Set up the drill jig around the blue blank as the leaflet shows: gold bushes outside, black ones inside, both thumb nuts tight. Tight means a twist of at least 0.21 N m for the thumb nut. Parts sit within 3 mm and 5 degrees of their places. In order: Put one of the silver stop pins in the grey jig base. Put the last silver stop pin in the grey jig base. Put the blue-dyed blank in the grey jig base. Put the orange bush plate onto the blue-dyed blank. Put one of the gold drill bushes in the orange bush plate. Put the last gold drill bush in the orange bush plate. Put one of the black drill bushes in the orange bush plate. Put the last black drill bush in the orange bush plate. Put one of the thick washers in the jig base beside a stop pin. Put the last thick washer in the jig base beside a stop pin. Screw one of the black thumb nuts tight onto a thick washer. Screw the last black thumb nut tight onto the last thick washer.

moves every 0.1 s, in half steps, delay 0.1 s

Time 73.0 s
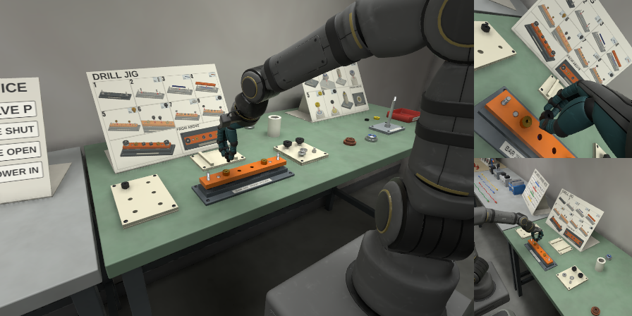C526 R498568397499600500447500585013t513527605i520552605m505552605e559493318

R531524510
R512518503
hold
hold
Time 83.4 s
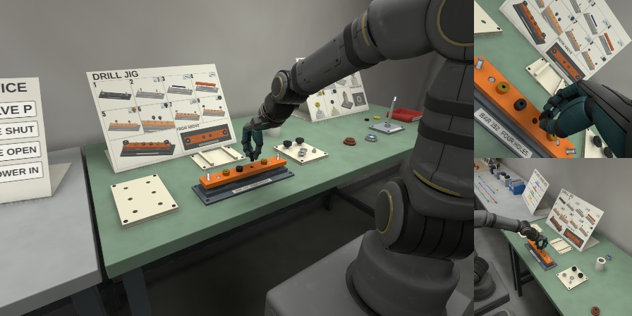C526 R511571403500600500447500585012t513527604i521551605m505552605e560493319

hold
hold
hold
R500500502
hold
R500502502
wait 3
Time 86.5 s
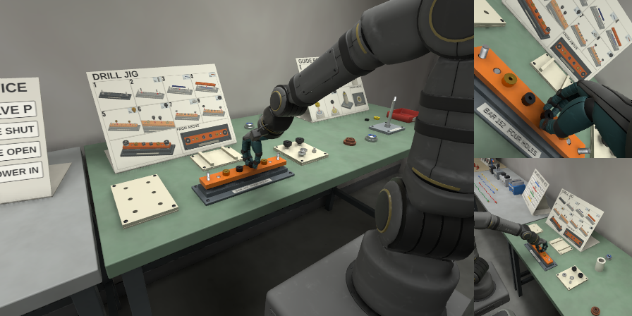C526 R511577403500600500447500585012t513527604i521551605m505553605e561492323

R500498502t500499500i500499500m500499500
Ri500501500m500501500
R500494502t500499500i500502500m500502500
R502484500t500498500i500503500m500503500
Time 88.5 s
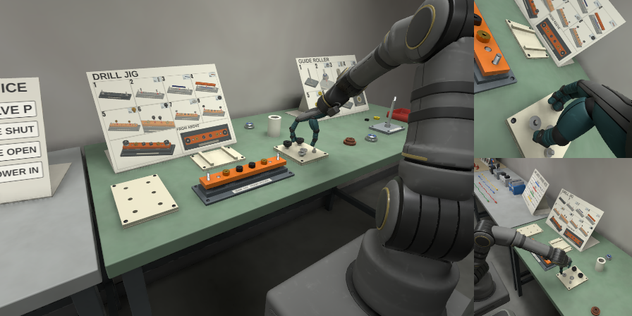C526 R552576437500600500421500561048t512509604i520570606m505569605e575498352

hold
hold
hold
hold
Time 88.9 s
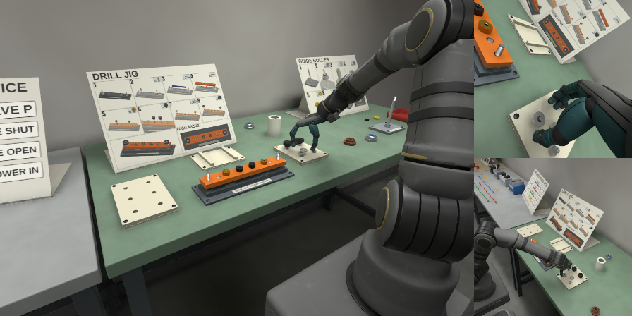C526 R553578437500600500421500561048t512509604i520570606m505569605e576499352

R498516502t500506500i500495500m500494500
R498532502498500500500t500512500i500489500m500489500
R498536502t500512500i500488500m500488500
R500528502t500502500i500499500m500499500
R500516500t501506499i500497499m500497499
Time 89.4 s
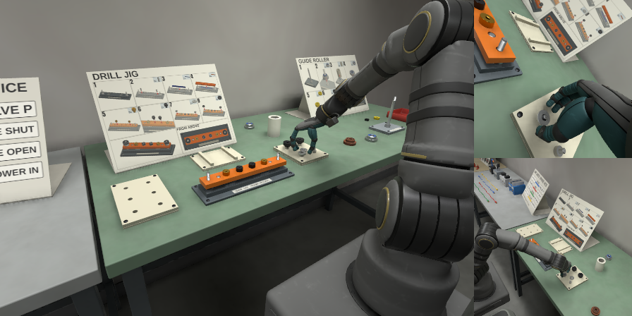C526 R552583437500600499421500561027t513519605i520559606m505559605e576500354

Rt500503500i500496500m500497500
Ri500495500
Rt500501500i500499500m500499500
Rt500507499i500496499m500497499
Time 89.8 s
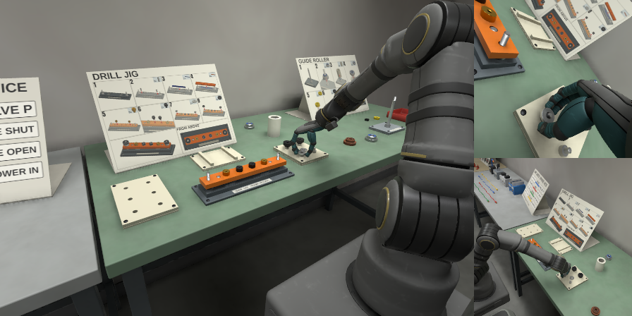C526 R552584437500600499421500561022t513522605i520557606m505556605e577500355

Rt501508498m500496499
hold
Rt501507498i499496499m500496499
Rt500506499
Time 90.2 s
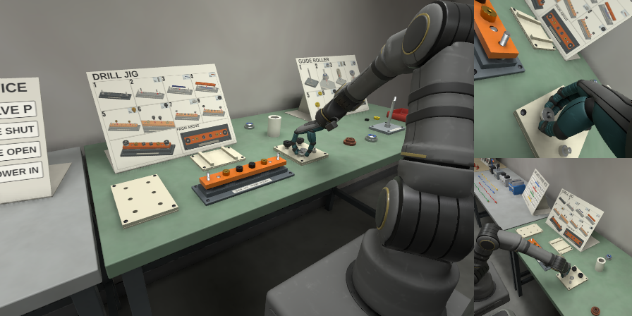C526 R552584437500600499421500561019t513524604i520556605m505556605e577500355

R500498500
R500490500
R500480500t501507498
R500466502
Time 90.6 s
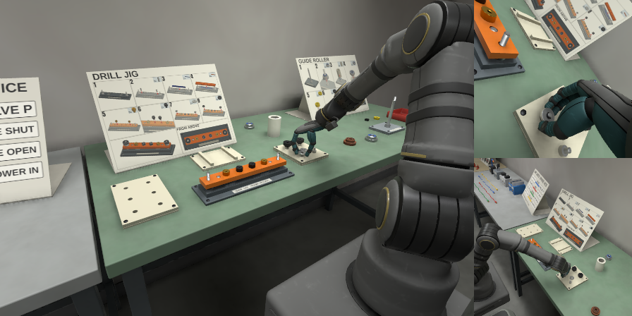C526 R552583437500600499421500561019t513524604i520555605m505555605e576500354

R498454500
R492440495500502500500
R479432485500506500500
R452442467500510500500
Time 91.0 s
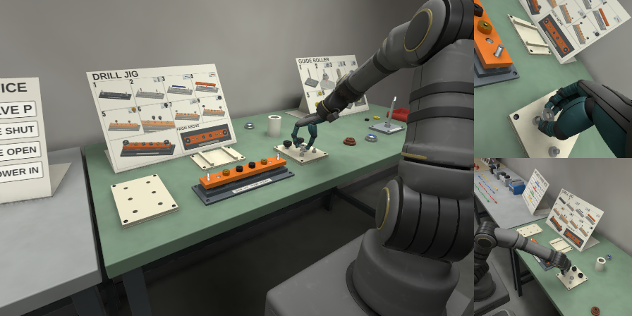C526 R552575436500600500421500562019t513524604i520555605m505555605e574497350

R424460447500514500500
R405480432500516500500
R397492425500516500500
R395498423498516500500
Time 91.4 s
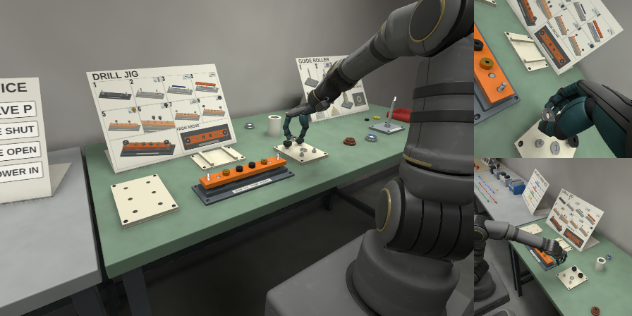C526 R539569427500600500427500568019t513524604i520555605m505555605e568493338

R393498423498516500500
R393498423498516500500
R393498425500516500500
R395500425500516500500
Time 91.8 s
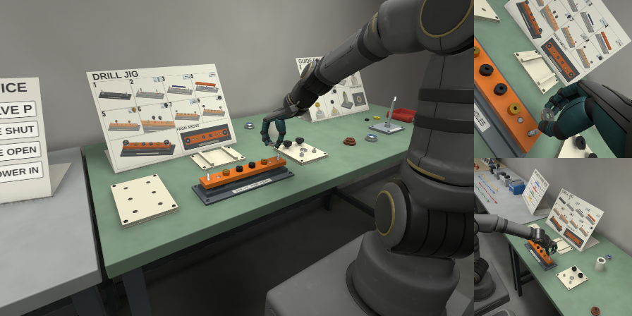C526 R521568414500600499433501575019t513524604i520555605m505555605e564492327

R395498425500516500500
R395498423500516502500
R395498425500516502500e476504472
R399500429500516502500
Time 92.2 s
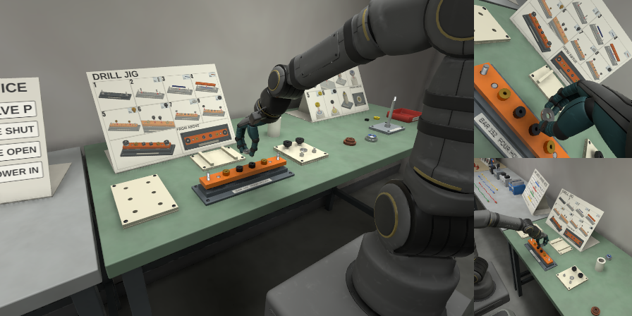C526 R503568401500600500441500580019t513524604i520555605m505555605e561492321

R408500436498514502500
R420502445498510502500
R437504454
R456510469
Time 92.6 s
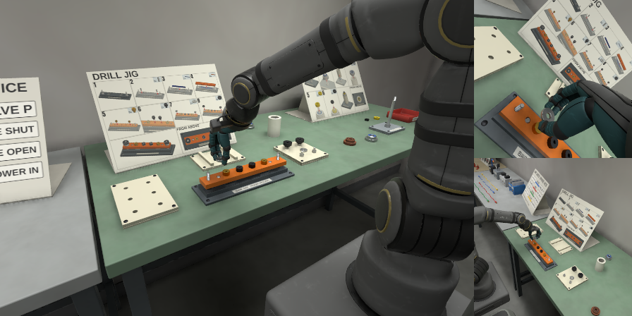C526 R487569389500600499447500585019t513524604i520555605m505555605e558493320

R473514482
R487512493
hold
R498502500500500500500
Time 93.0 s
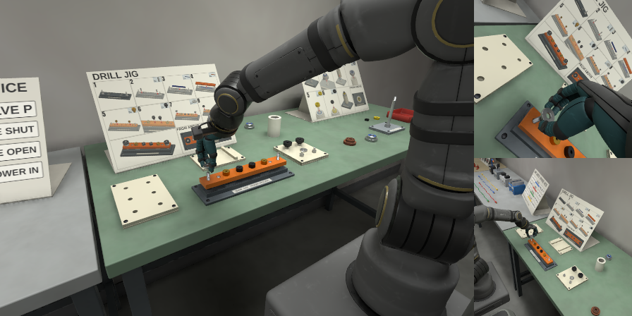C526 R483571386500600499447500585019t513524604i520555605m505555605e557493322

hold
R500500502
hold
R502500502
